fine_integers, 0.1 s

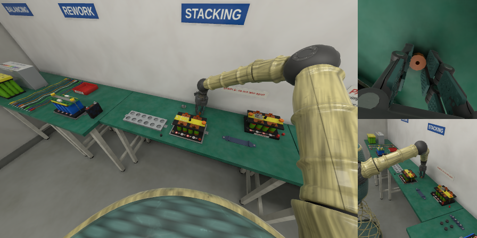R 859 -28 26, 0 0 -100, 34 -94 0, 24. Camera 131 13 644, 70 12 -70, 17 -99 0
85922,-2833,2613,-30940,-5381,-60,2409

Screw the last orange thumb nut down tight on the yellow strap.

85830,-2777,4381,-30913,-5515,-56,1821
